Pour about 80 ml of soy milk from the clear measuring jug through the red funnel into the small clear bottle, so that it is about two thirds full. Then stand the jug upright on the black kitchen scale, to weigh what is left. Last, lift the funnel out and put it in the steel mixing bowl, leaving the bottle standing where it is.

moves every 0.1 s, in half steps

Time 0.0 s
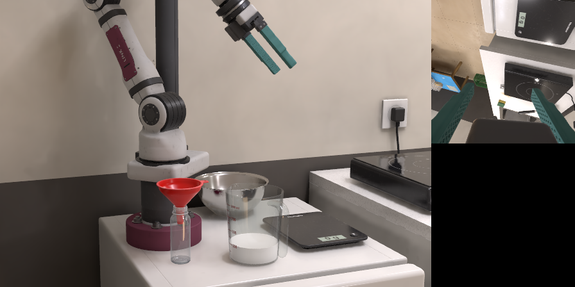C512 R539535623565576501472523593080

R500500500500500500460
R505502496501500502460
R510504487500498504460
R518512475500496506460
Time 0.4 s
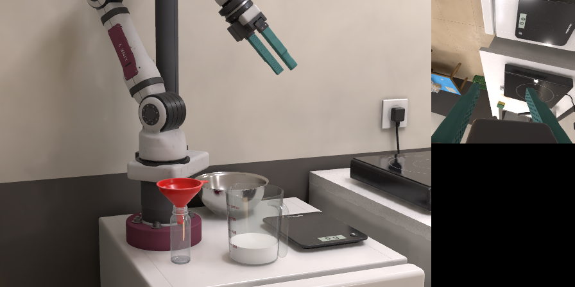C512 R540536621563577502471522593056

R525520462501494508465
R531530444501492513500
R536540429502490514500
R531554418504488516500
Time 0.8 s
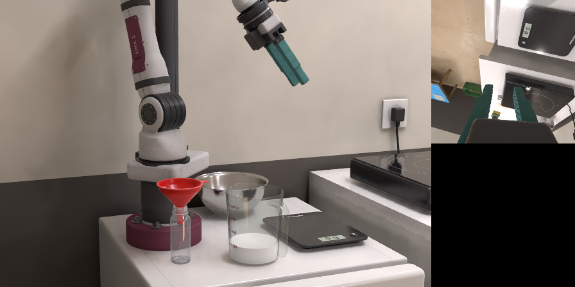C512 R547542609556583507463517591028

R522564411508486514500
R509574412509486511500
R494582416510488509500
R480590426511488506500
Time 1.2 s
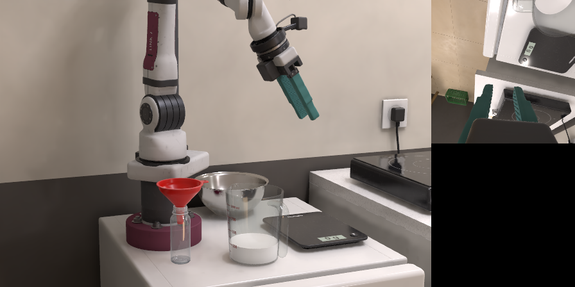C512 R548558592548586520453506588028

R467594436512490502500
R456598447512490497500
R450600458511492495500
R447600470511494495500
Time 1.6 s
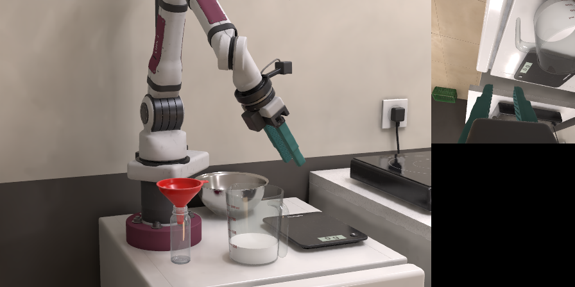C512 R539578582548582531446499584028

R443596482510494494500
R449584491508496494500
R455568497507498495500
R468550500503498497500
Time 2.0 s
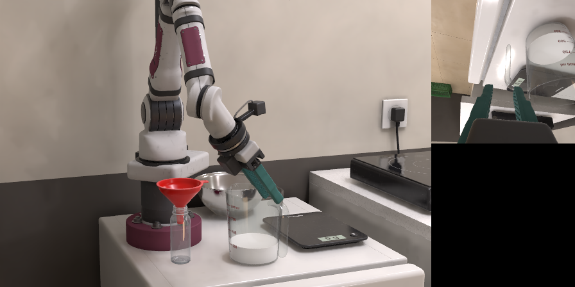C512 R529594580551577538444496583028

R477534503501498497500
R488520503
hold
hold
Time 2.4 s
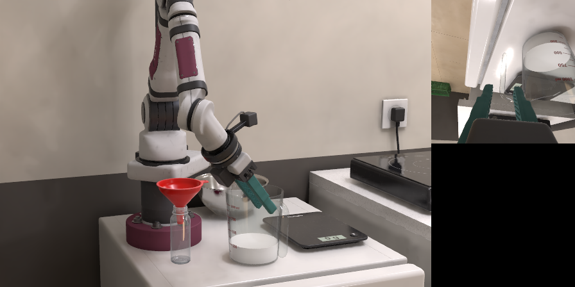C512 R527598580552577538444497583028

R500500500500500500500
R503506503
R509512505
R515524511
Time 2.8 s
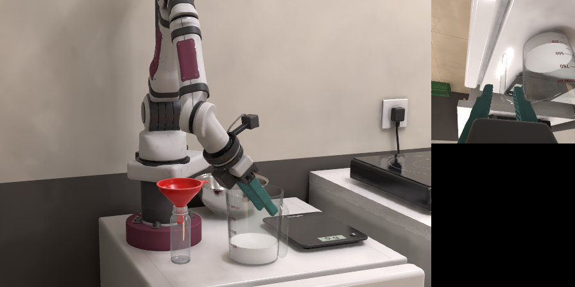C512 R528599581552577538444497583028

R525536518
R531546522
R532548526
R531546524
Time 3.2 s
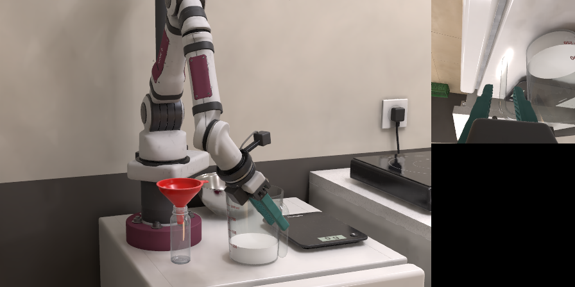C512 R534609586551576539443496582028

R528542521
R522532517
R513524512
R509514507
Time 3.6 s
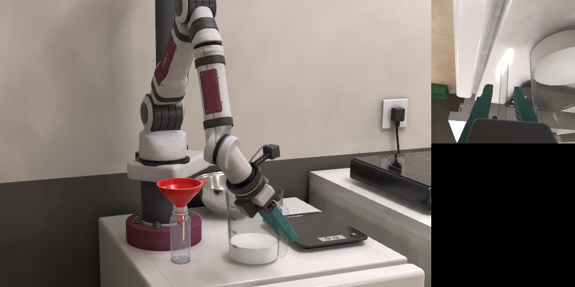C512 R538615589551577539444496582028

R506508504
hold
hold
R500500500
R500500500500500500472
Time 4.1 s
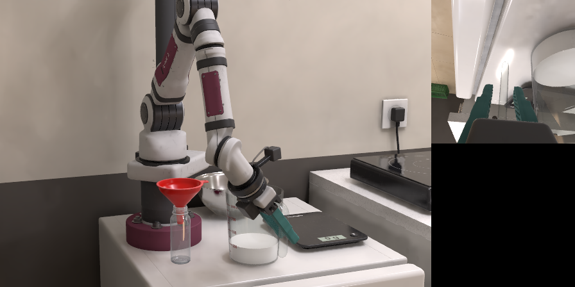C512 R539616589552577538444497583028

hold
hold
hold
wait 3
R500496500
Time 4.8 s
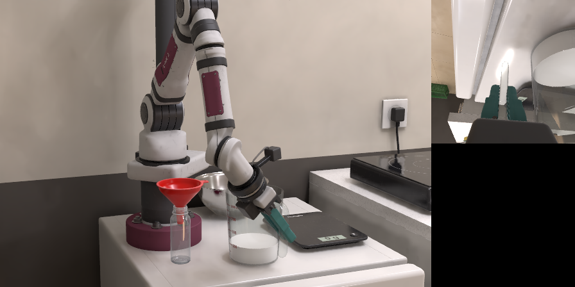C512 R539616589552577539444496583010

R500490500
R500482500
R500472500
R500462500
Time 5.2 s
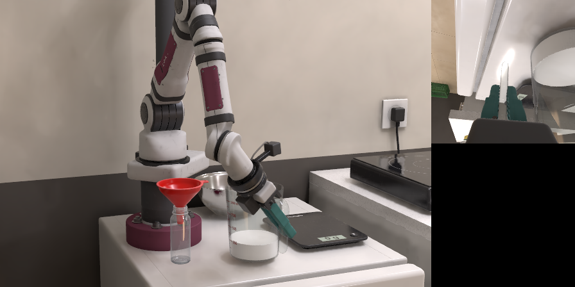C512 R539612589552577538444497583010

R500458500
R500460500
R500468500
R501476502
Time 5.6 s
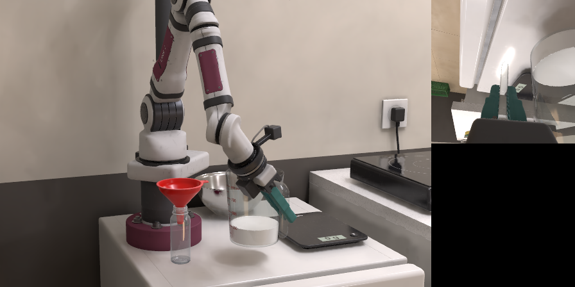C512 R539605589552577538444497583010

R500486500
hold
R498498501
hold
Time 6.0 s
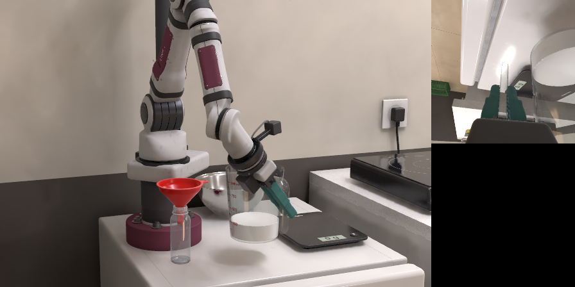C512 R539603589552577538444498583010

R500498500503500503500
R500498500
hold
hold
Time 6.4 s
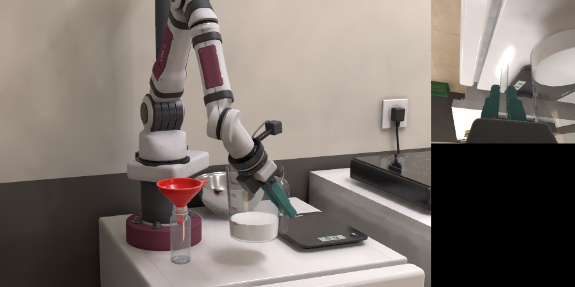C512 R539603589551577538444497583010

R501494497502498499500
R502488495499492498500
R504480490496484495500
R507472486491478493500
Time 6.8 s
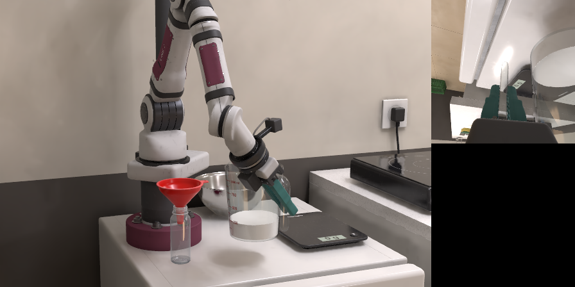C512 R540601588551577540439500579010

R509466481488474487500
R508462477488470486500
R505460476487468484500
R504460477487468484500
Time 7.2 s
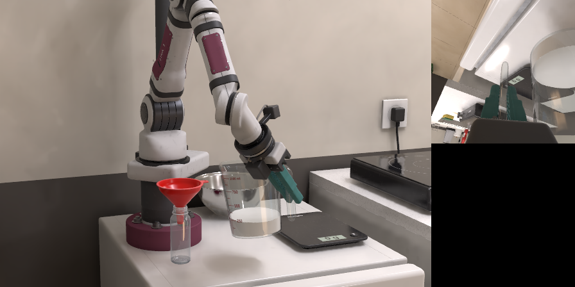C512 R541594584549576542424514564010

R502458478489470483500
R496458480490472480500
R491454484489476479500
R485448491488482475500
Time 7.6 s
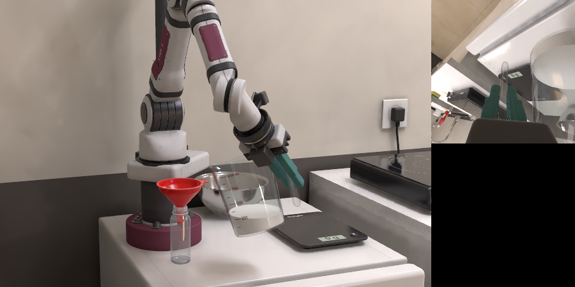C512 R541585579551573546416531545010

R481442501487490473500
R476440510486496471500
R471440514486498471500
R467442516488498470500
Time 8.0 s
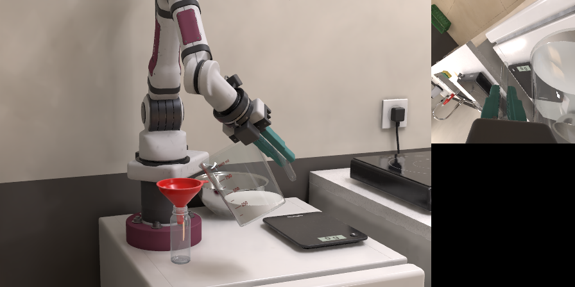C512 R536573581565565540424553537010

R466446516488498470500
R464452517488500470500
R466458518487500473500
R470466517488498477500
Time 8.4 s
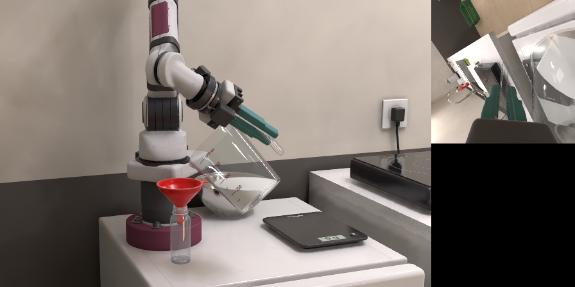C512 R530564583577555534436570532010

R475474512492498480500
R480482510493498483500
R486488508495500489500
R492494506498500494500
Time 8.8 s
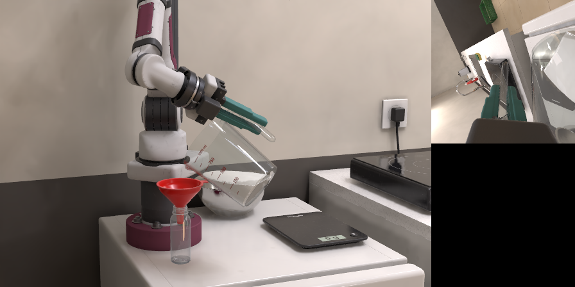C512 R525559586584545530448581526010

R494498502
R498498501500498500500
hold
hold
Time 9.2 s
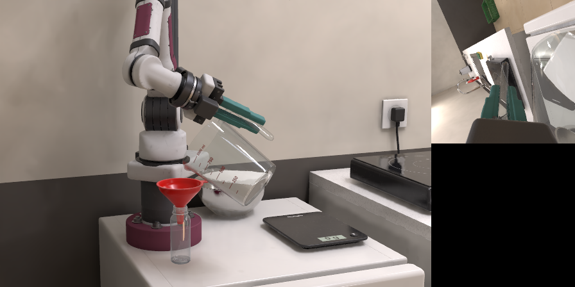C512 R524559587584544531448582525010

hold
hold
R499500498500500500500
hold
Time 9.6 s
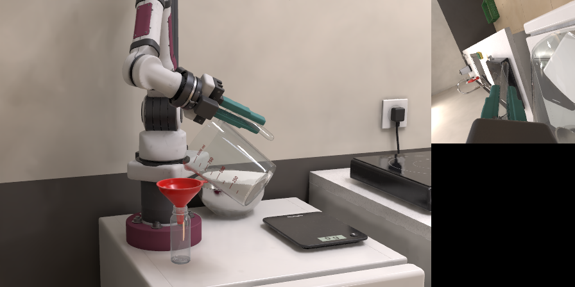C512 R524559586584544531448582525010

R500498500
hold
hold
hold
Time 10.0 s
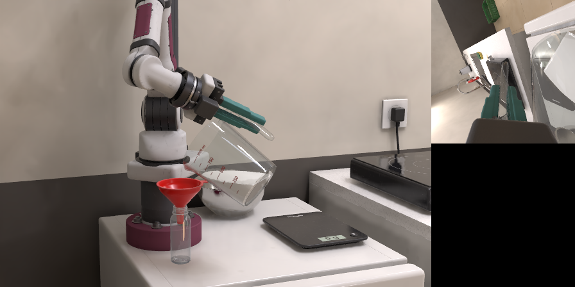C512 R524559586584544531448582525010

hold
hold
hold
hold
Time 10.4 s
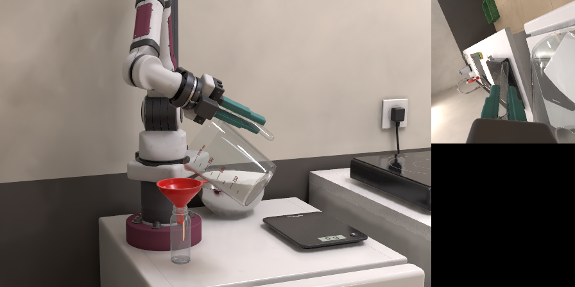C512 R524559586584544531448582525010

hold
hold
R496496502498500496500
R493492503497500493500
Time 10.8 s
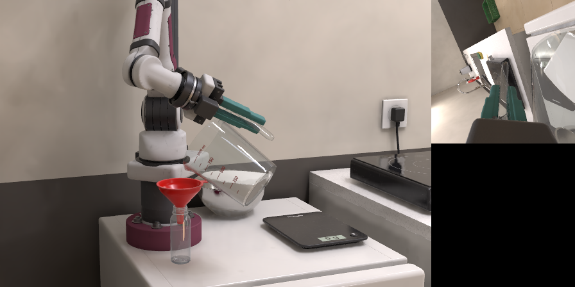C512 R524559587585543531449583524010

R491490504496500491500
R489490505496500491500
R491490504496500491500
R491492504495500493500
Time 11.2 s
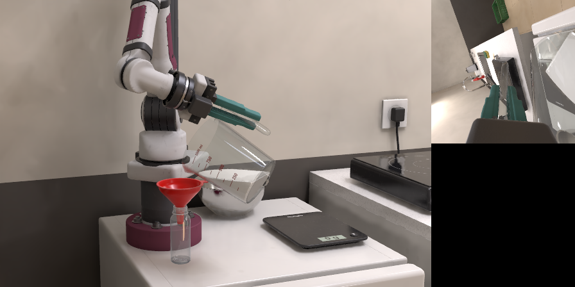C512 R522557587588538529455586522010

R494494502498498494500
R494496502498498496500
hold
hold
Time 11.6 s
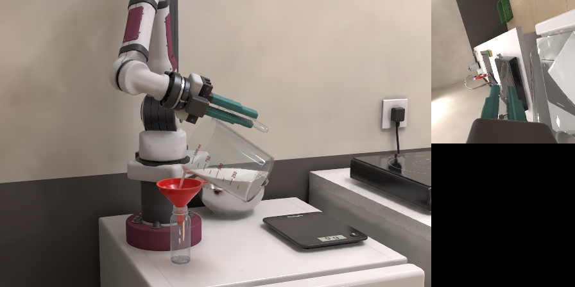C512 R521556588589536529458589520010

R500498500499500498500
R498496501
hold
R498496501500500500500
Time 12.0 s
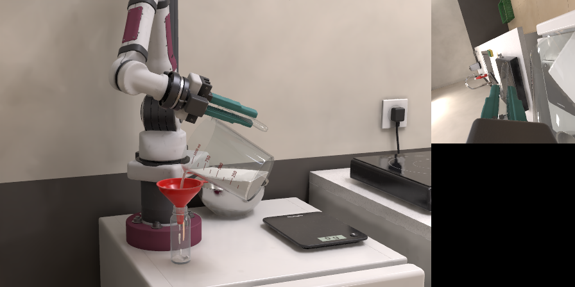C512 R521556588589535529459589520010

R498496501499500498500
hold
hold
R498498501
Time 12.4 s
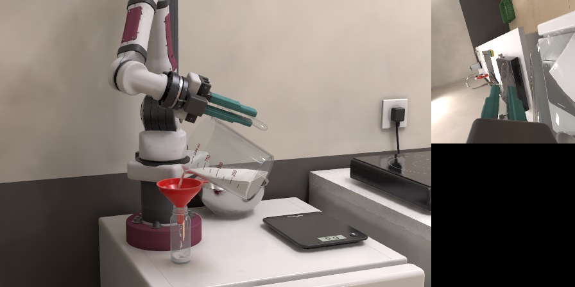C512 R521555588590534528460589519010

R498496501499500498500
hold
hold
R498498501
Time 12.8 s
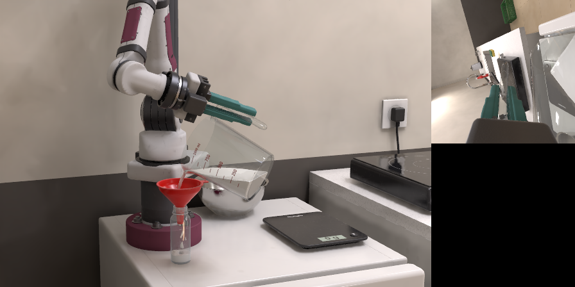C512 R520555588590534528460590519010

R498496501499500498500
hold
R498498501
R498498501
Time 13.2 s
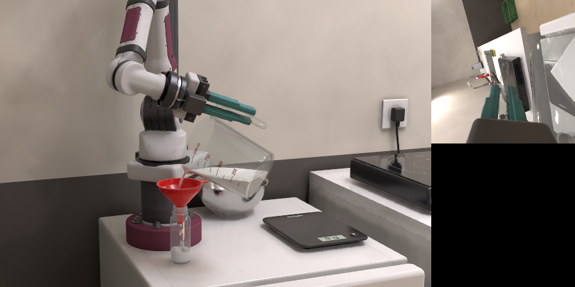C512 R520555588590533528461590518010

R498498501499500498500
hold
hold
hold
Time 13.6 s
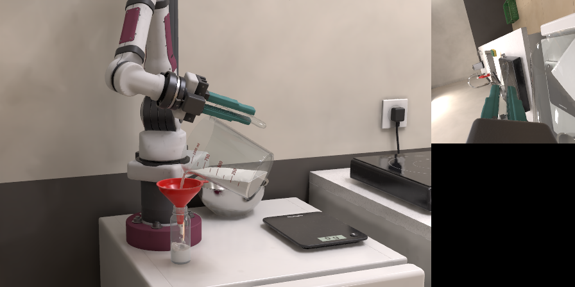C512 R520554588590532528462591518010

hold
hold
hold
hold
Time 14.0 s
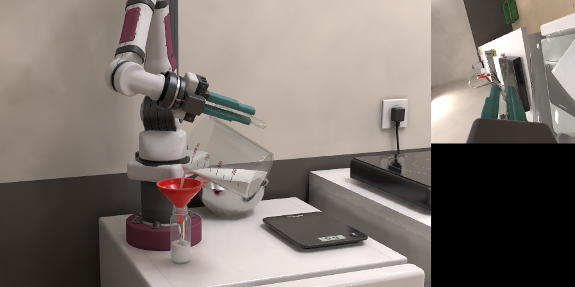C512 R520554588590532528462591518010

hold
hold
hold
hold
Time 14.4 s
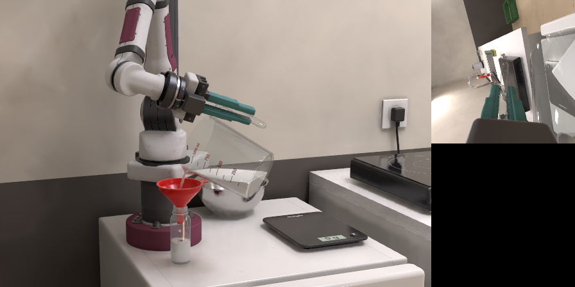C512 R520554588590532528462591518010

hold
hold
hold
hold
